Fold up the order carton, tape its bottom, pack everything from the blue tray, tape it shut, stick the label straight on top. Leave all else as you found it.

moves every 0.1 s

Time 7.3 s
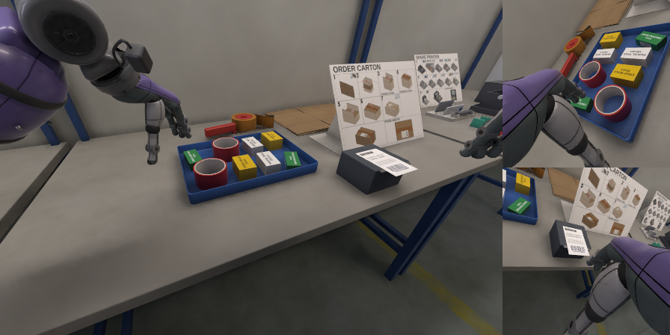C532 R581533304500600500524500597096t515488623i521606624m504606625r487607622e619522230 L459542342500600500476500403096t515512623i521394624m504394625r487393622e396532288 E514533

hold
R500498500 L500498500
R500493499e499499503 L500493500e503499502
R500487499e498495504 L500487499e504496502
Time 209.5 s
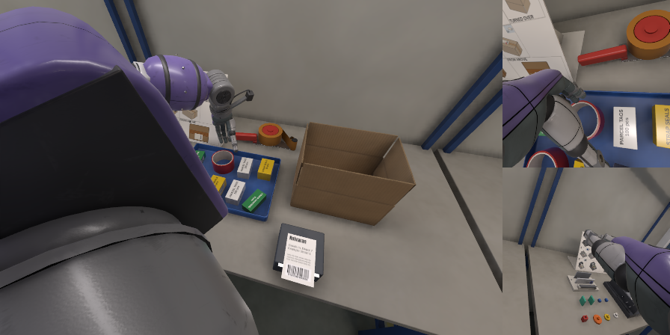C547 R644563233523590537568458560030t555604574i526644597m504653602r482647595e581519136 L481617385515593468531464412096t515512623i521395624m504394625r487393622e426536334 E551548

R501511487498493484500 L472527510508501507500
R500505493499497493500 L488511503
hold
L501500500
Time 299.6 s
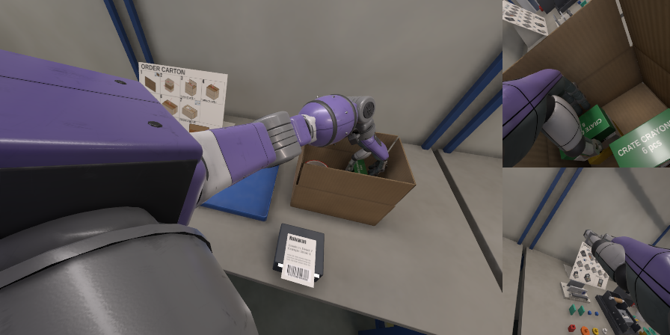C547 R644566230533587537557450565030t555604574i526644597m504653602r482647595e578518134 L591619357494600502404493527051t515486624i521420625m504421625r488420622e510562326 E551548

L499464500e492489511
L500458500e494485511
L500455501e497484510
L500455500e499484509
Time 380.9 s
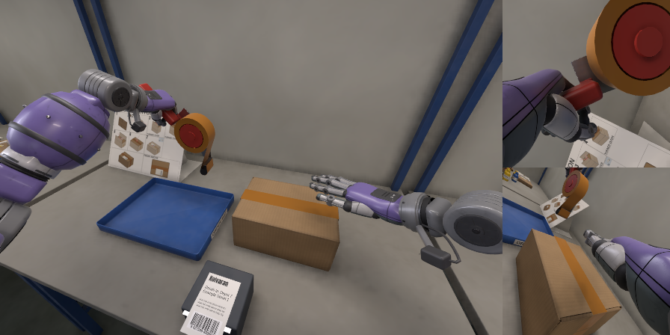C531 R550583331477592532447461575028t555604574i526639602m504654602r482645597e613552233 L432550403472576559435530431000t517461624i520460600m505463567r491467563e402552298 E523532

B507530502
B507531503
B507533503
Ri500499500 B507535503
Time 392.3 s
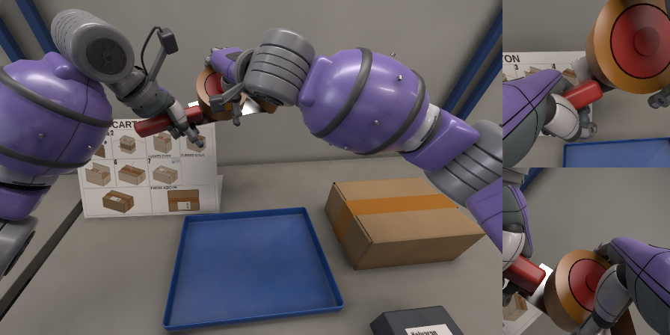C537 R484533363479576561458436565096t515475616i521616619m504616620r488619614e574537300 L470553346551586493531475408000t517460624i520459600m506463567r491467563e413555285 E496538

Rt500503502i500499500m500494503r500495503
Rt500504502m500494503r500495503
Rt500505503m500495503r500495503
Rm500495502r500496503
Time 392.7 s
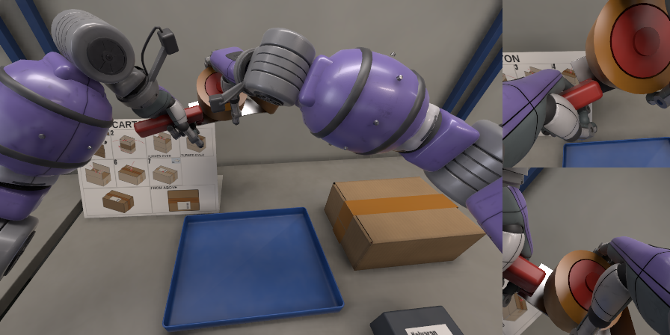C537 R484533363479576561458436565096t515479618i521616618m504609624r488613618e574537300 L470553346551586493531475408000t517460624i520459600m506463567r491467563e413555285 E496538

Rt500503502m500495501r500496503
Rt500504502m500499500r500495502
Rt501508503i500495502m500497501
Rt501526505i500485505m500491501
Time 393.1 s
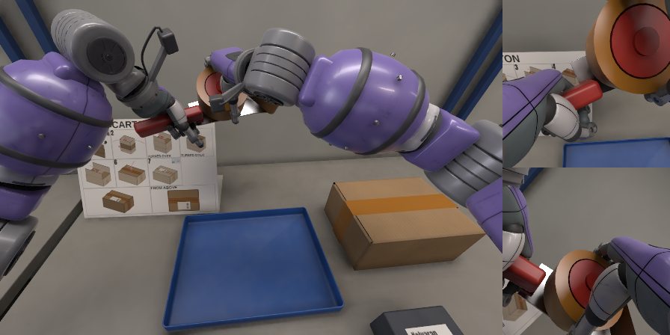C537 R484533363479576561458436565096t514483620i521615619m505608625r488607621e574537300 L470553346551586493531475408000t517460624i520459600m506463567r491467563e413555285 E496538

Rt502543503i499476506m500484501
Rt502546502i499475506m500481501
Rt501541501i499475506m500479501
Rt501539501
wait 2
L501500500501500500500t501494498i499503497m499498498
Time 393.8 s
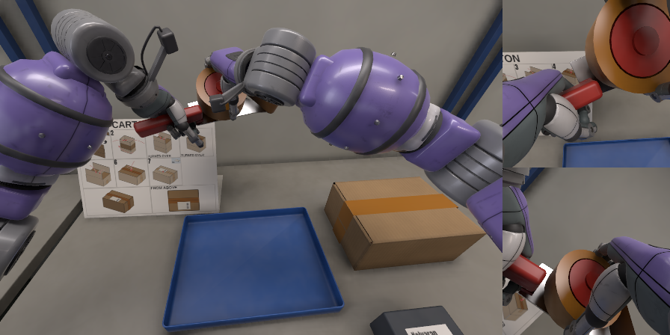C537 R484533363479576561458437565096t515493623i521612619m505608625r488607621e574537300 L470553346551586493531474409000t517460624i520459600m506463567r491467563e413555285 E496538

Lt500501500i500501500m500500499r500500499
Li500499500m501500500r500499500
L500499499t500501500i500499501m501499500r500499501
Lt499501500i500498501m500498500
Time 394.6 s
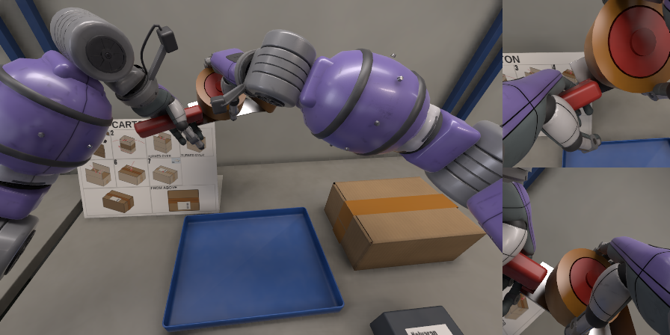C537 R484534363479576561458437565096t514494624i522615618m505611625r488607621e575537300 L470553346551586494531475408035t516483625i523426623m505441614r488444612e413555285 E496538

Lt499521499m499465517r499464519
Lt500513500i498482500m499477505r500477505
Rt503536500i498470508m499473502 Li500499501m500487502r500483501
Lt500502500i500504501m500491502r500488500
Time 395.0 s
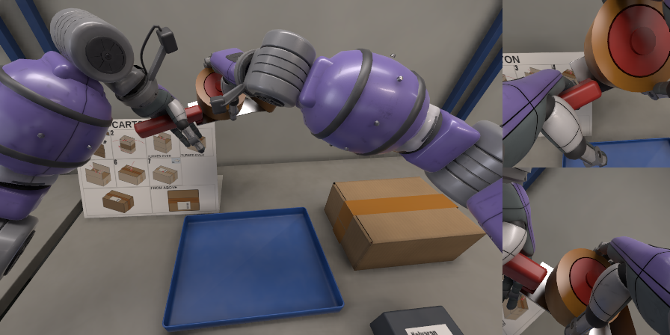C537 R484534363479576561457437565096t514494624i522615618m505611625r488607621e575537300 L470553346551586494531475408082t515501624i521400625m504409625r488410622e413555285 E496538

Li500505501
Li500504500r500497500
Rt503535500i498468508 Li500504500m500499500
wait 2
L497495500e496494499
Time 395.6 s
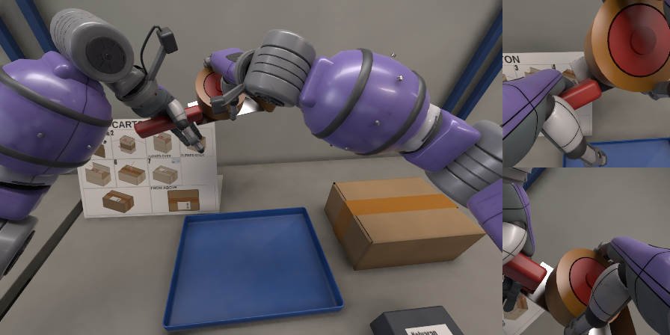C537 R484534363479576561457437564096t515494624i522615618m505610625r488607621e575537300 L470553346551586493531475408079t515500624i521406625m504406625r488406622e413555285 E496538

L492485500e489481499
L486477501e483472497
L484475501e487475498
Rt499534500i499467508 L480475501e491481498
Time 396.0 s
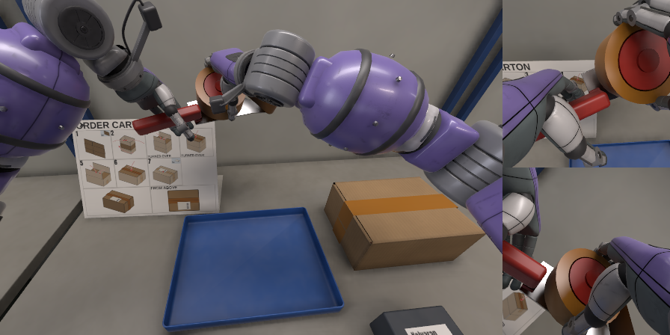C537 R484534363479576561458436565096t517494624i521615618m504610625r488607621e574537300 L465545346551586494531475408079t515500624i521406625m504406625r488406622e408546285 E496538

L475477501e490484496
L468478500e483480490
Rt498534500 L462479499e480482486
L459481499e483485487
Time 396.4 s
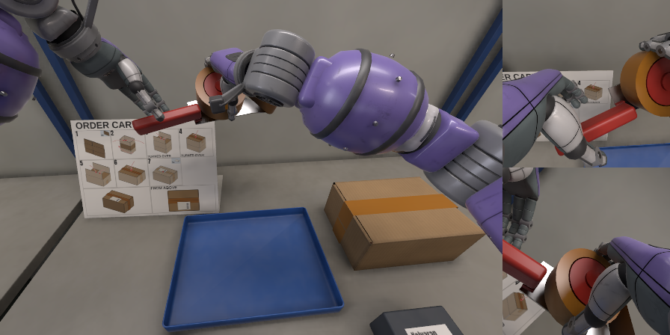C537 R484533363479576561458436565096t517494624i520615618m504610625r488607621e574537300 L452536347551586494531475408079t515500624i521406625m504406625r488406622e401538281 E496538

Rt497534500i500466508 L458481499
L468485499
L484493499
hold
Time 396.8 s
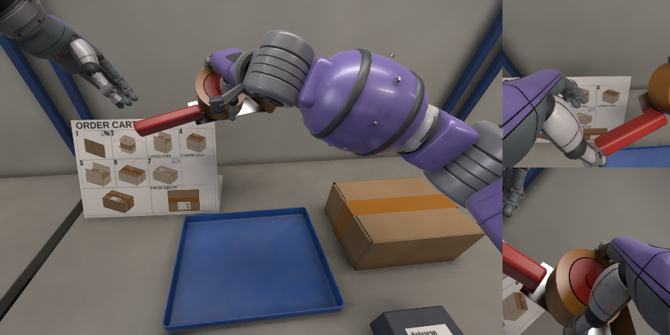C537 R484534363480576561458436565096t516494624i521615618m504610625r488607621e574537300 L439530346551586494531475408079t515500624i521406625m504406625r488406622e397534277 E496538

Rt498534500m500472502 L501500500
hold
R507501495496502499500
R521504486489505496500
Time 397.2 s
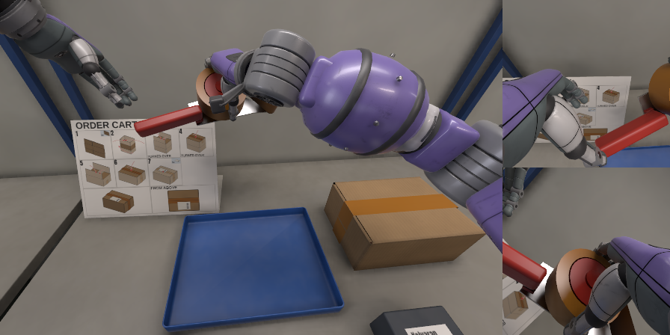C537 R485534362481578560459438567096t515494624i521615618m505610625r488607621e575537300 L439530346551586494531475408079t515500624i521406625m504406625r488406622e397534277 E496538

R531512486483507495500
R534524495482507495500
R532535506482507495500
R529541513483506496500i499465507e511507495
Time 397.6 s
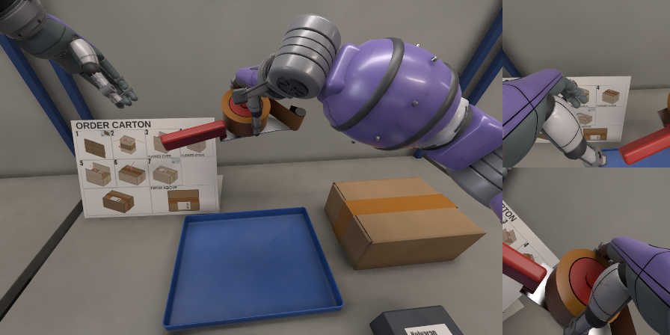C537 R499544359492591540463460584096t515494624i522615618m505610625r488607621e580536298 L439530346551586494531475408079t515500624i521406625m504406625r488406622e397534278 E496538

R525543516486505498500e509509495
R525545518487504498500
R522543520489503499500i499468507
R520545522490503499500
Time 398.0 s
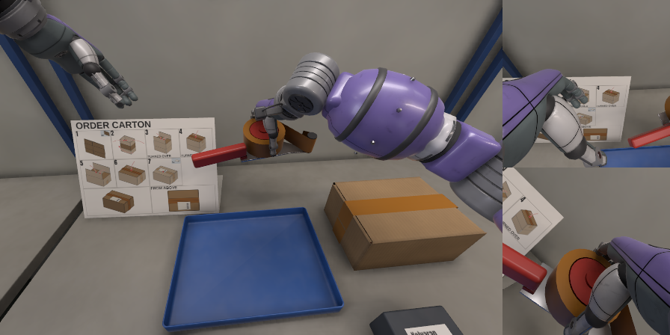C537 R510564366497598521467479592096t515494624i521614618m505610625r488607621e583541296 L439530346551586494531475408079t515500624i521406625m504406625r488406622e397534278 E496538

R518545524491503500500
R516544525492503500500
R514544527493503500500
R512543529493503500500e482509505
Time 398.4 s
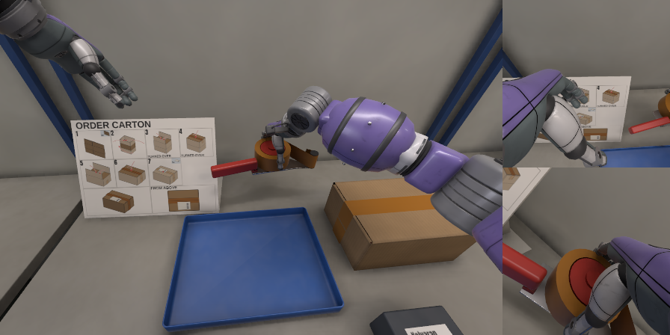C537 R517584377498600508471491595096t515494624i521614618m504610625r488607621e579548297 L439530346551586494531475408079t515500624i521406625m504406625r488406622e397534278 E496538

R510541528495502500500
R508537525496501501500
R506534518497501501500
R503528510i499467507m501472501
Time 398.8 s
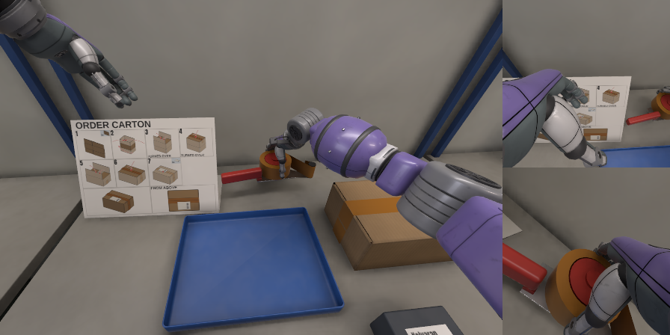C537 R522602387497600501473499596096t515494624i521614618m504610625r488607621e569552299 L439530346551586494531475408079t515500624i521406625m504406625r488406622e397534277 E496538

R500525504
R499524501
R500524501
R499523500
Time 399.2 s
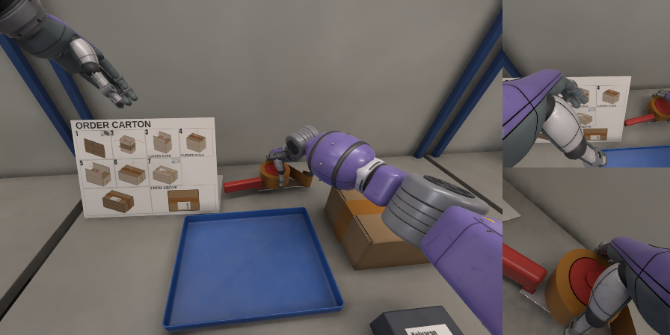C537 R522613388497600501474499596096t515494624i522613618m505610625r488607621e565557299 L439530346551586494531475408079t515500624i521406625m504406625r488406622e397534278 E496538

R499517500
hold
R500501500
R500501500500500500500
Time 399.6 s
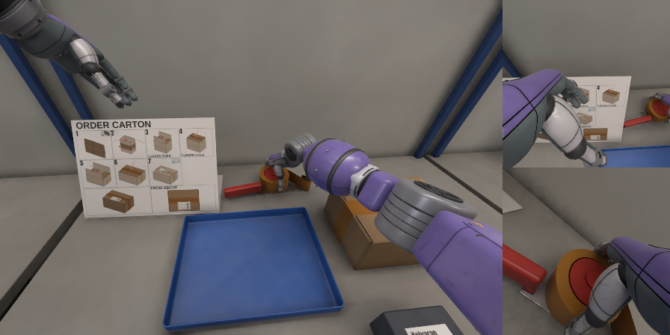C537 R522618388498600501474498596096t515494624i522614618m505610625r488607621e563559299 L439530346551586494531475408079t515500624i521406625m504406625r488406622e397534278 E496538

Rt500535500i498466508
Rt500518502i499483506m500486502
Rt499500500i500499500m500500501
Rt500499500i500499500m500501500r500501500
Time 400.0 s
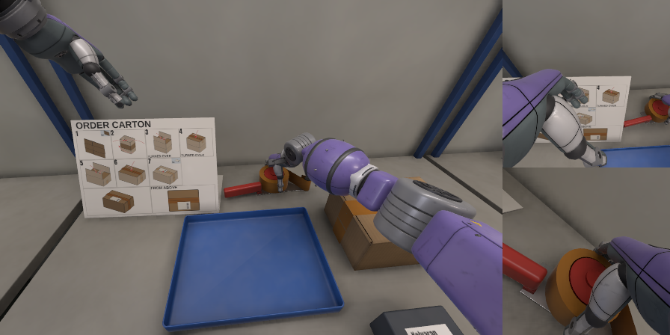C537 R522618388498600500474499596096t515492623i522617617m505613625r488607621e563559299 L439530346551586494531475408079t515500624i521406625m504406625r488406622e397534278 E496538

Rt500499500i500499500m500500499r500502500
Rt500499500i500500499m500501498r500503499
Rt500499501i500501499m500502498r500503498
Rt500492498i500509493m500506495r500507495
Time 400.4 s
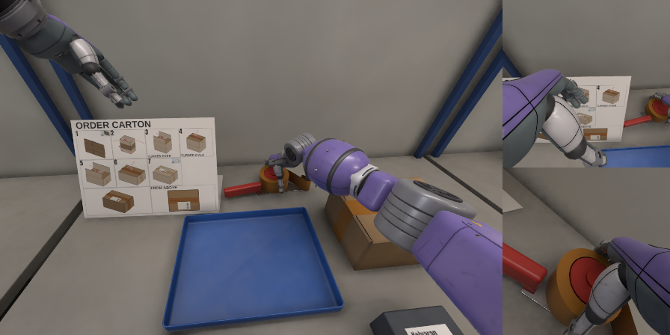C537 R522618388498600500474499596096t514487623i522619615m505615623r488610620e563559299 L439530346551586494531475408079t515500624i521406625m504406625r488406622e397534278 E496538

Rt501484492i499513490m499510491r500509494
Rt501478485i499512491m499512490r500513491
Rt499486490i499505496m499506494r500510493
Rt497496496i499500500m500501498
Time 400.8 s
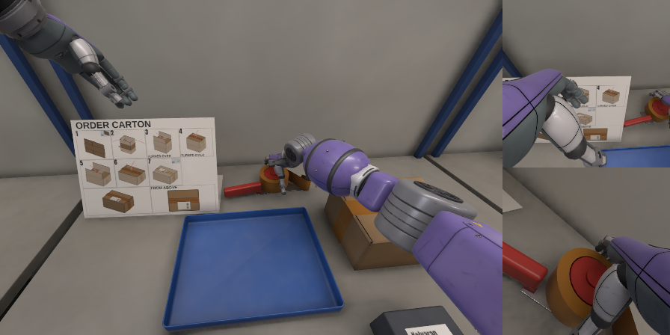C537 R522618388498600501474499596096t515467610i521631606m504625613r488624610e563559299 L439530346551586494531475408079t515500624i521406625m504406625r488406622e397534278 E496538

Rt500502501i500499501
Ri500499501
Rm500500501
Ri500499501
Ri500498502
Ri500496503
Ri500496504
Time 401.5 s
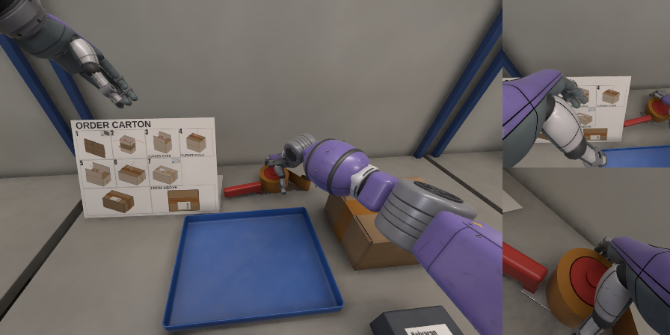C537 R522618388498600501474499596096t515469612i521628609m504625614r488625609e563559299 L439530346551586494531475408079t515500624i521406625m504406625r488406622e397534278 E496538

R500492500i500496503
R500479500
R500467500e510484503
R500463500e510481504
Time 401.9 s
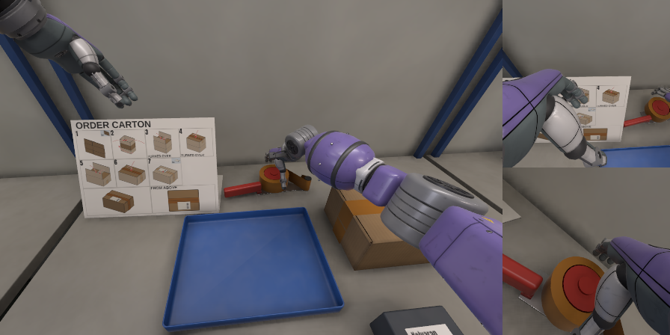C537 R522610388498600501474498596096t515469612i521624612m504625614r488625609e566555299 L439530346551586494531475408079t515500624i521406625m504406625r488406622e397534278 E496538

R500458500e509480504
R500453500e507479503
R500458500
R500480500
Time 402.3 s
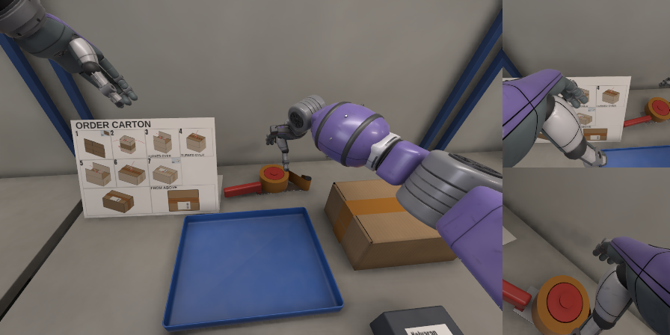C537 R522591388497600501474498596096t515469612i521624612m504625614r488625609e569547301 L439530346551586494531475408079t515500624i521406625m504406625r488406622e397534278 E496538

R500496500
hold
R500500500
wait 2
R500501500
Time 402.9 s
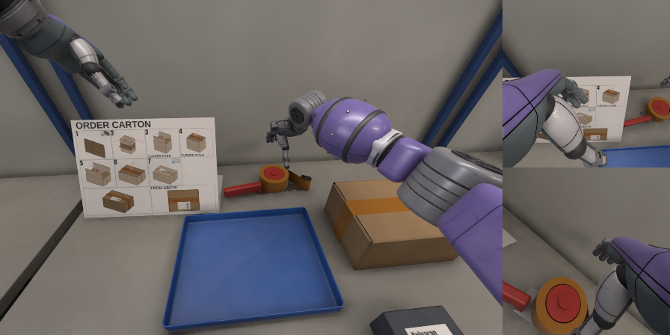C537 R522590388498600501474499596096t515469612i521624612m504625614r488625609e569546301 L439530346551586494531475408079t515500624i521406625m504406625r488406622e397534278 E496538

hold
R500501500
hold
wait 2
B500504500
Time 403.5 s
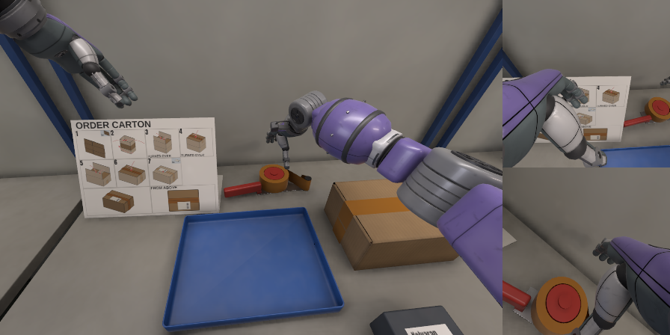C537 R522591388498600501474499596096t515469612i521624612m504625614r488625609e569547301 L439530346551586494531475408079t515500624i521406625m504406625r488406622e397534278 E496538

B499511501
B498518501
B498524502
B498529502
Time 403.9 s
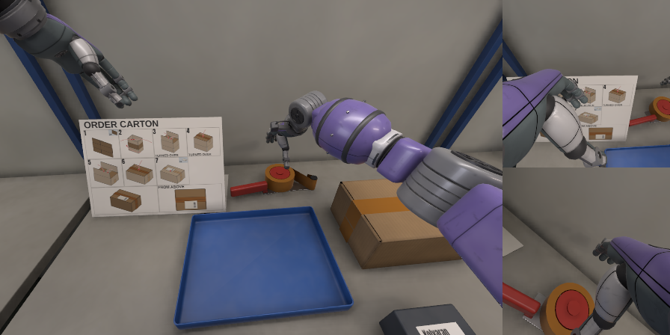C537 R522591388497600501474499596096t515469612i521624612m504625614r488625609e569547301 L439530346551586494531475408079t515500624i521406625m504406625r488406622e397534278 E496538

B497532502
B497534502
B497533502
B498530502
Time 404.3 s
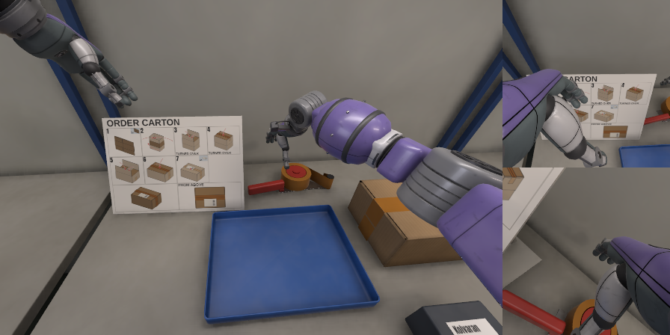C537 R522591388498600501474499596096t515469612i521624612m504625614r488625609e569547301 L439530346551586494531475408079t515500624i521406625m504406625r488406622e397534278 E496538

B498527502
B498521501
B499514501
B499507501
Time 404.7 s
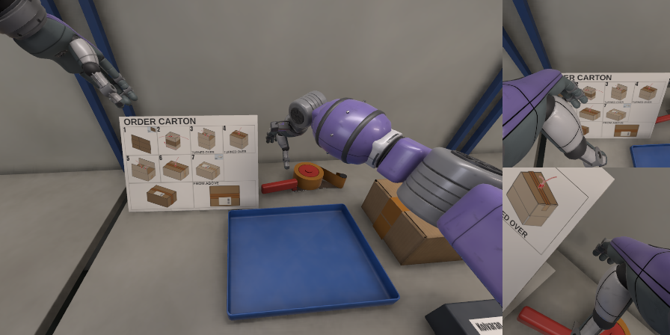C537 R522590388498600501474499596096t515469612i521624612m504625614r488625609e570547301 L439530346551586494531475408079t515500624i521406625m504406625r488406622e398534278 E496538

hold
hold
hold
hold
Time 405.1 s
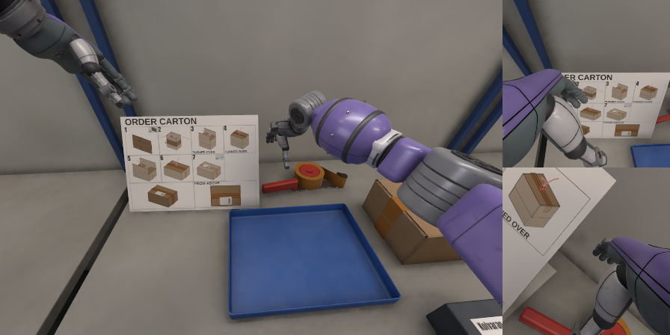C537 R522591388497600501474499596096t515469612i521624612m504625614r488625609e569547301 L439530346551586494531475408079t515500624i521406625m504406625r488406622e397534278 E496538

hold
E497500
E481500
E452500
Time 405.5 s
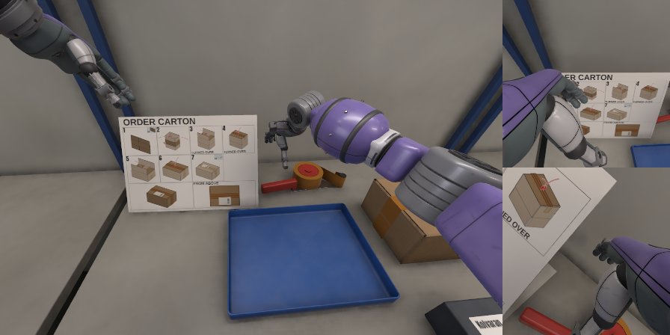C537 R519591389497600501472499596096t515469612i521624612m504625614r488625609e568547302 L437530345551586495533475409079t515500624i521406625m504406625r488406622e396534276 E495538

E418499
E387499
E369499
E362499
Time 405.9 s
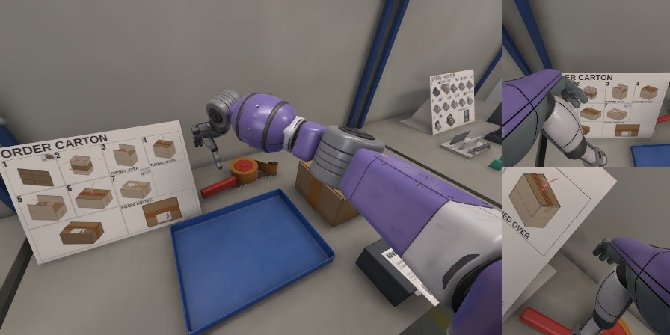C537 R453591383497600500435499576096t515469612i521624612m504625614r488625609e532547323 L395530310549586516567475430079t515500624i521406625m504406625r488406622e386534230 E471537

E372499
E394499
E426499
hold
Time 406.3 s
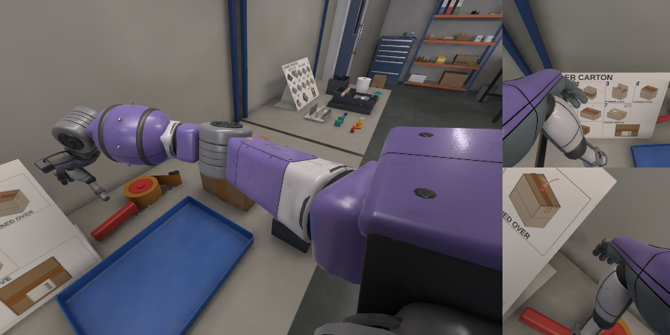C536 R386591343498600499407499537096t515469612i521624612m504625614r488625609e484547328 L370530252535586537592475470079t515500624i521406625m504406625r488406622e399534177 E443537

hold
hold
hold
hold
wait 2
